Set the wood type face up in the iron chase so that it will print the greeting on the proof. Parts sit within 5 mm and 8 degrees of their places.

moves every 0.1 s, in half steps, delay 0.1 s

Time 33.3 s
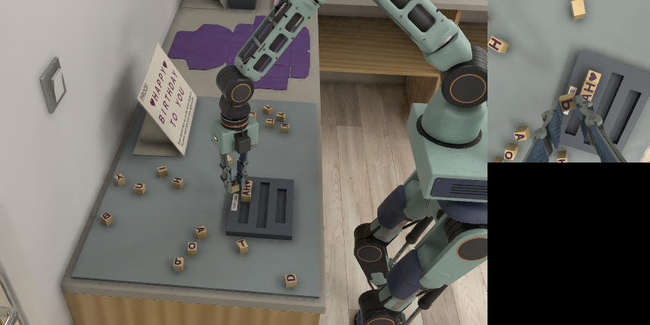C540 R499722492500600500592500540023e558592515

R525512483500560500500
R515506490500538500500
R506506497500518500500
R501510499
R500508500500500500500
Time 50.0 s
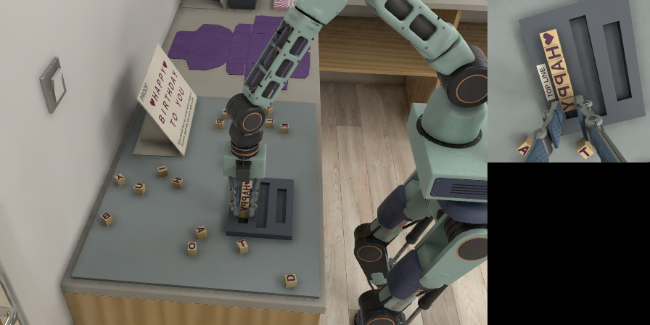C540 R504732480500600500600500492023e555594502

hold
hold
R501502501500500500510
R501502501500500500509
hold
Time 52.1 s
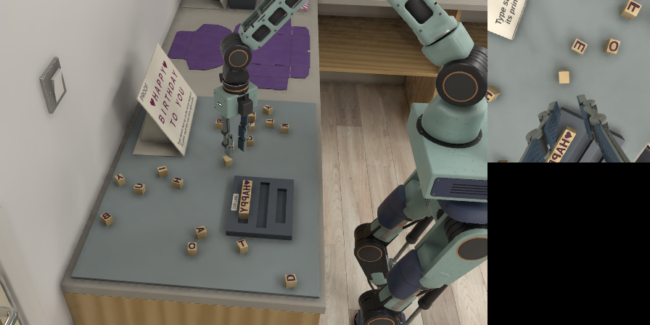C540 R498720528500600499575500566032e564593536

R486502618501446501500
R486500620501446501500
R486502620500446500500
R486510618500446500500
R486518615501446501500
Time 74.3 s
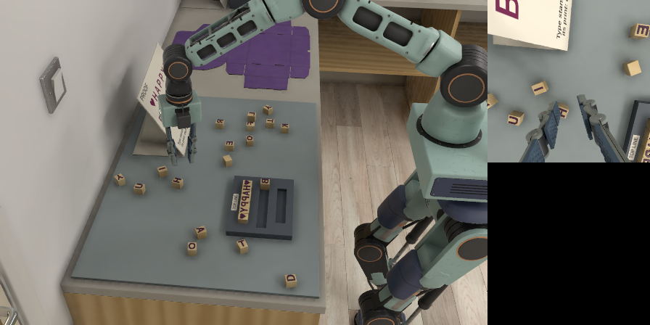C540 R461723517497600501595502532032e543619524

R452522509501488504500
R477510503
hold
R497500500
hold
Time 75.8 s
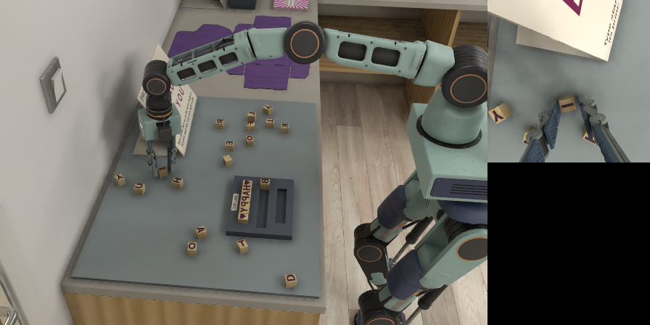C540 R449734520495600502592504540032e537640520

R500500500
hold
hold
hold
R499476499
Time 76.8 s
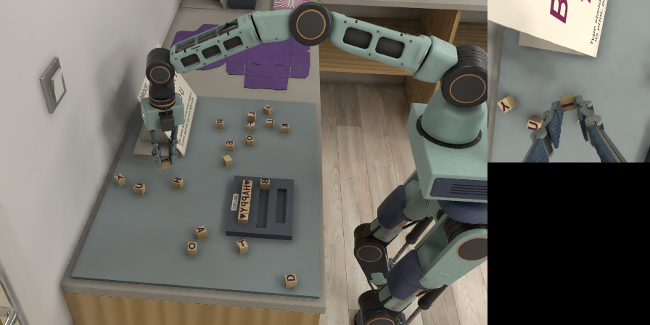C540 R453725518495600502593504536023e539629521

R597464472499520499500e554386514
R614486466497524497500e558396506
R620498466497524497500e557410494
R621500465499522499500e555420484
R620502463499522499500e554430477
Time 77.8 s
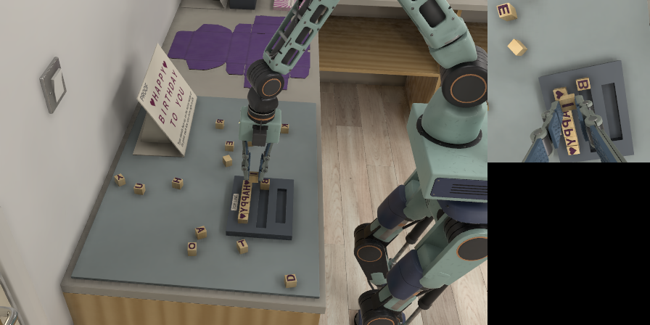C540 R513723502494600503600506495023e567583514

R524514493500506497500
R508512497
R501508499
hold
hold
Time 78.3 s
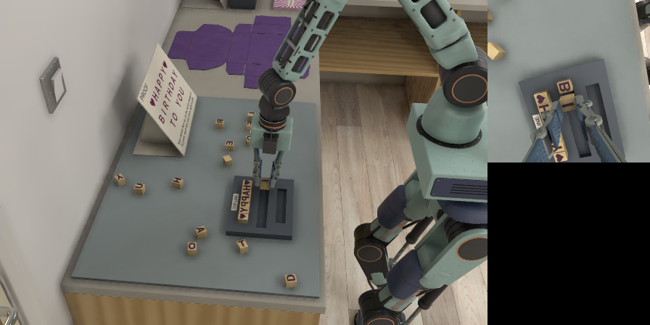C540 R518726500495600504599505491023e567583511

hold
R500510503
R500520506
R500520506
R501516501
R500516500
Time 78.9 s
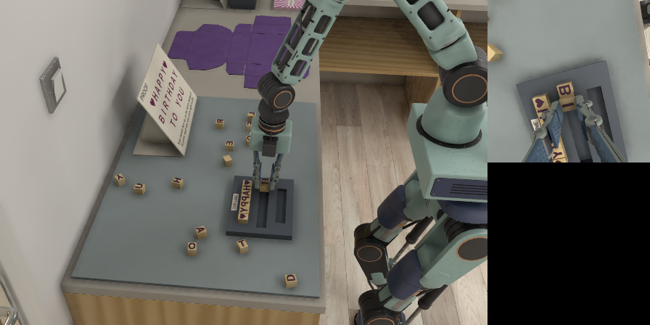C540 R518729501495600504600505491023e565585511

R500516503
hold
hold
hold
R500502503500500500510
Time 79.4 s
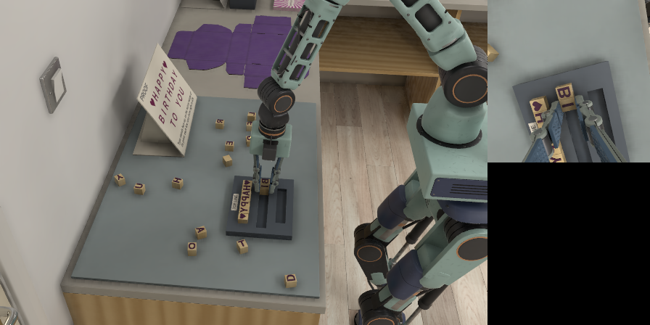C540 R518732501495600503599505491023e563586511

R500502503500500500509
hold
hold
hold
hold
R500478500
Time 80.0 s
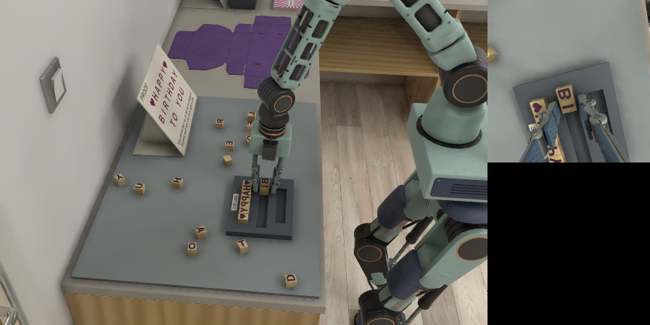C540 R518732502495600503599505491032e563586511

R499460501
R496462510
R489472526
R477472553499502499500e512496545
R465470578
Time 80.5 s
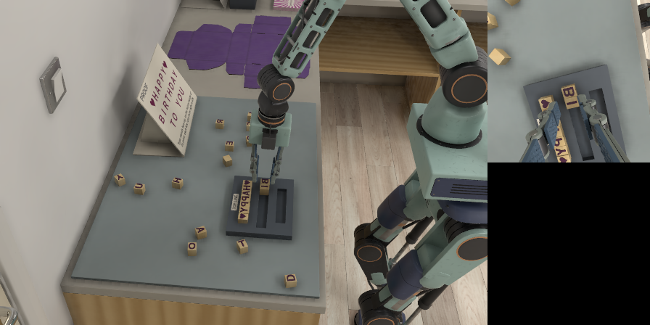C540 R517725504495600504599505492032e568582513

R457480598499502499500
R453494602497502497500
R452500609500504497500
R454502607500504497500
R453502605e486542560
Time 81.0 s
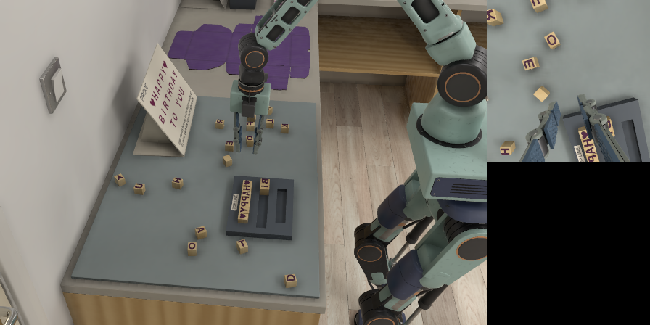C540 R505720530497600502599503489032e567587529

R453502605500502500500
R454508607500504500500
R454516604499504499500
R456528599
R460534590500502500500
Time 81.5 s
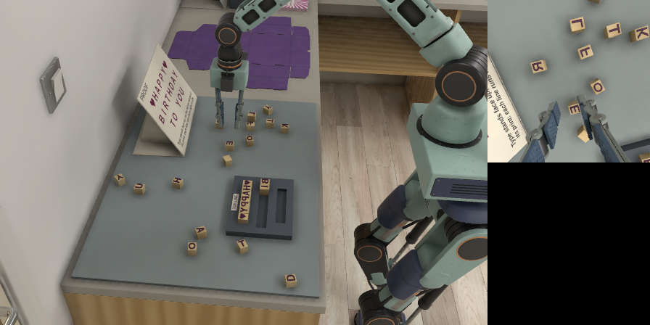C540 R492722558500600500599500486032e562601545

R472528563500502500500
R482518538
R492508517
hold
hold
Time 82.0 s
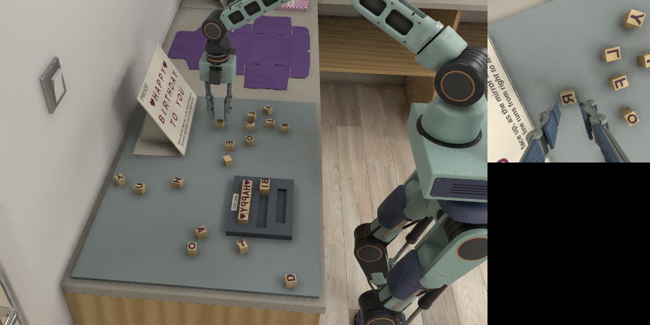C540 R485728574500600499599499485032e557615551

hold
R500516500501502501500
R500530500
R500528500
R500518500500500500500
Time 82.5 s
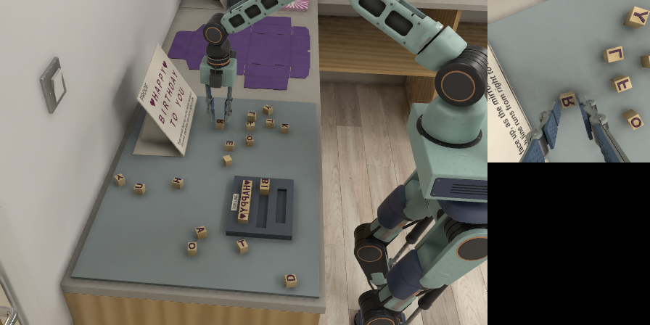C540 R485732574500600500599500484032e557616551

R500510500e501508507
R500504500
hold
R500498500500500500482
hold
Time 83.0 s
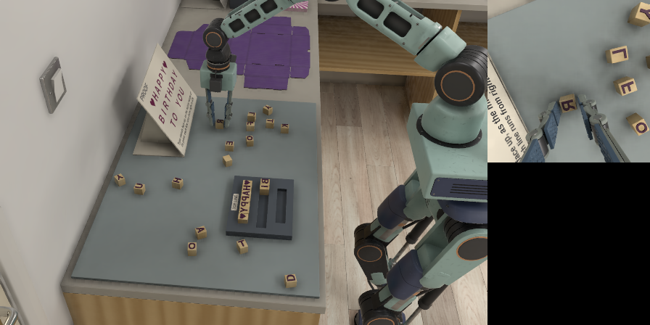C540 R485734574500600500599500484032e556618552

hold
hold
hold
hold
R500476500
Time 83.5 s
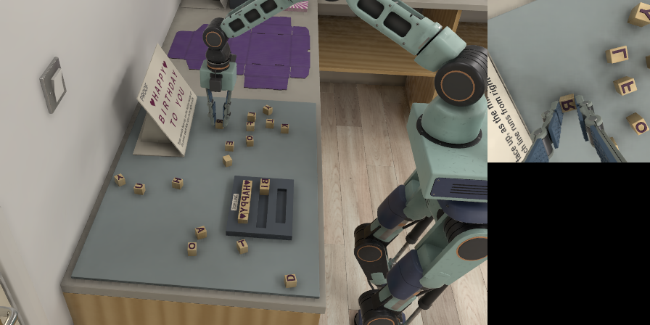C540 R485734574500600500599500484023e556618552

R500452497
R504452487
R511468472
R522462446499498499500
R532450419
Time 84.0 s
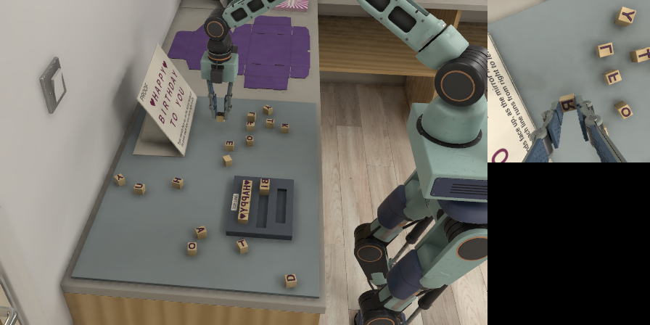C540 R487724570500600500599500484023e559610550

R539464401500498500500
R544488389500496497500e521442456
R547500386e517454457
R547500384499496499500
R545500385
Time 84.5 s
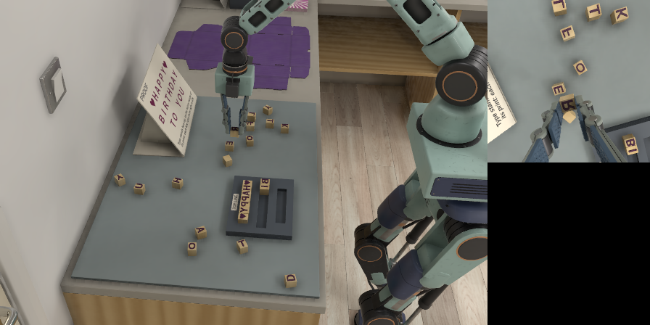C540 R499718541500600501599500487023e565593538

R544500386499498499500
R544502384499496499500
R545506385e507480450
R544522392499498499500
R540534402499496499500
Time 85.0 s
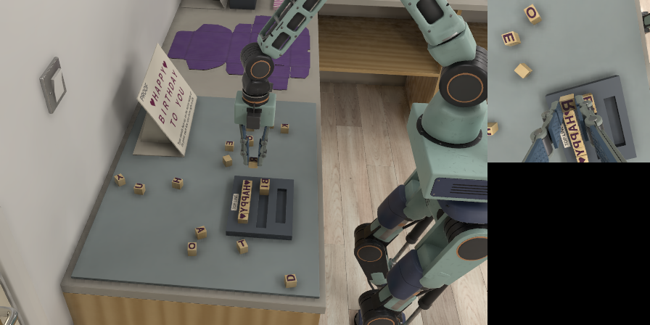C540 R512719509500600501599500490023e568584522

R528530426
R518520456
R507514482497500500500
R501512496
hold
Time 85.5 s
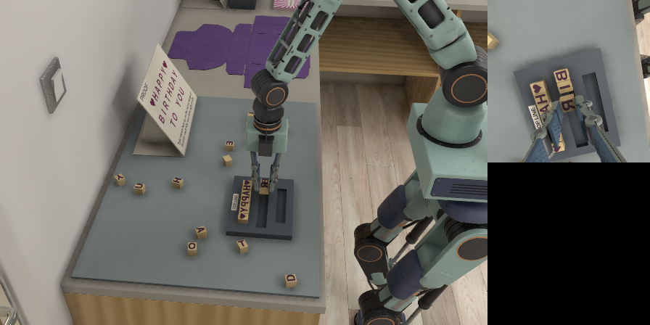C540 R517726496500600500600500491023e565584513

hold
hold
R500510503
R500518506
R500520503
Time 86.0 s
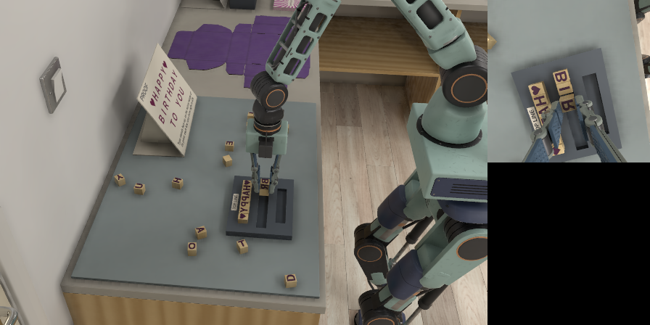C540 R517728496500600500600500491023e564585513

R500518503
R500516503
R500514503
hold
hold
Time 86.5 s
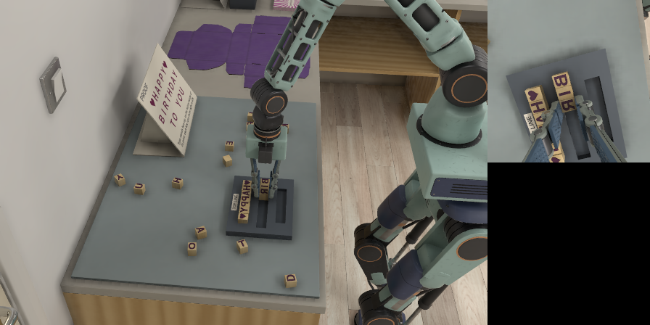C540 R517732497500600500600500491023e561588513

hold
R501502501500500500510
R501502501500500500509
hold
hold
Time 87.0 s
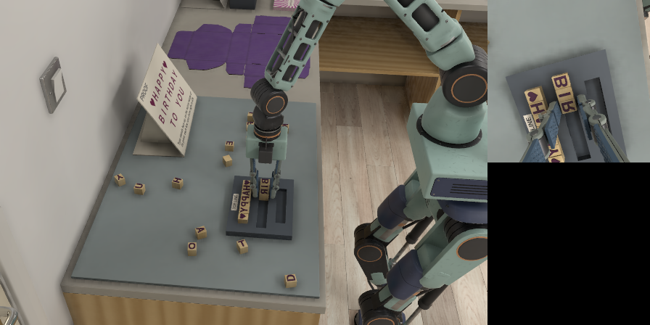C540 R517732497500600499600500491032e561588513

hold
hold
R500480500
R499460499500502500500
R494462489500510500500
R491472472501524499500
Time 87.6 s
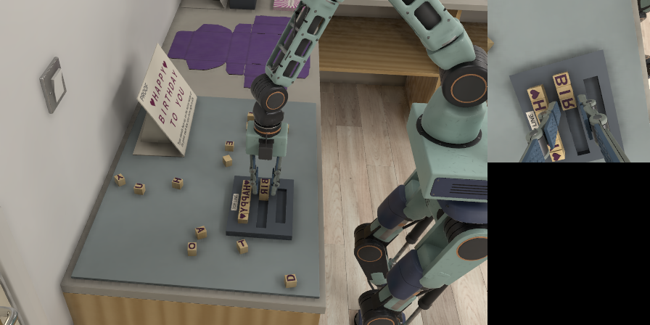C540 R517728497500600500600500491032e564586513

R480478441501546499500e501496459
R469478411500566500500e492502439
R464488394500578500500e486512422
R463504389500582500500e485522404
R466522394500578500500e486534386
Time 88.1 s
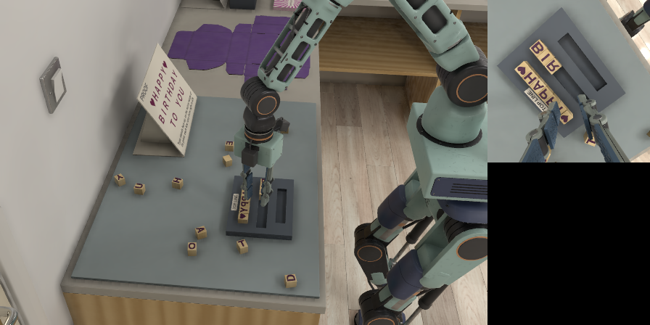C540 R511722478501600500583499445032e563585500

R468530401500572503500e492542377
R475526428500554503500e500536405
R484518456500534503500e504524439
R491508483500514503500e503510472
hold
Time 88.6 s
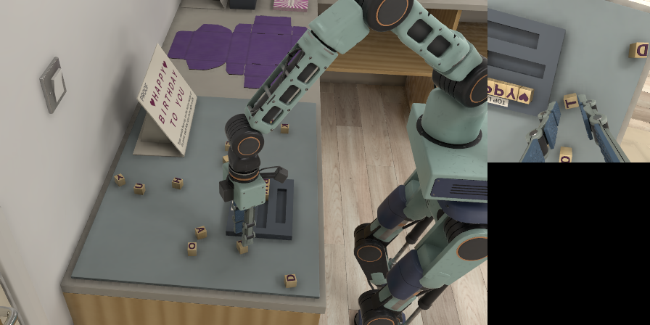C540 R504728456501600500540500408032e562595473

hold
hold
R497506500500502500500
R494514500e496512490
R496520499e494516486
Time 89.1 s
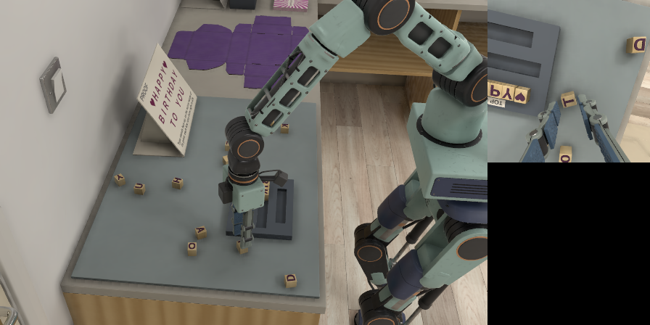C540 R504729455500600500538500407032e562595472

R499520499e496514487
R500518503e496512487
R500516500e497510489
Re499506493
R500502500
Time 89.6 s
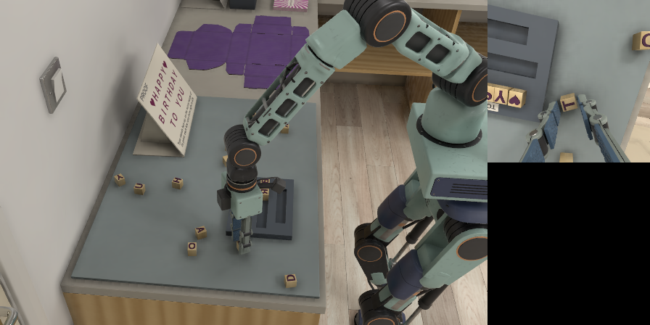C540 R503734455500600500538500407032e560599469

hold
R500500500500500500482
hold
hold
hold
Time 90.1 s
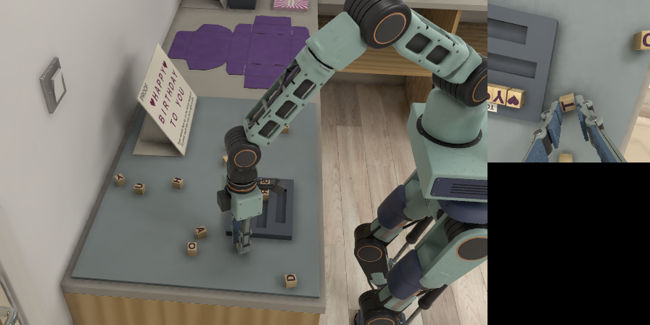C540 R503734455500600500538500407023e560599468

hold
hold
R500476500e514488491
R500454503500498500500e530476484
R506456511500488500500e527476490
R510470524500476500500e517476508
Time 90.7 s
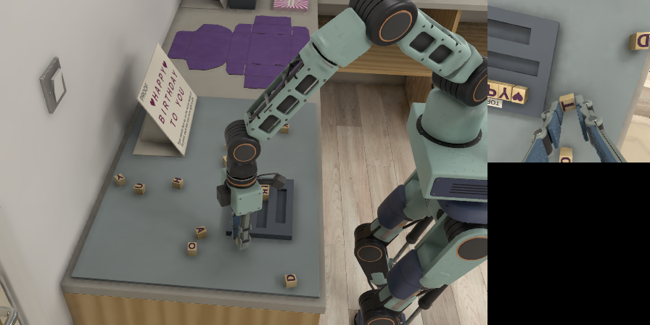C540 R503729455500600500538500408023e563597467

R519466546501454499500e515464539
R529460570501434499500e516452563
R535472587499422499500
R536494594500420497500
R536514594501420499500
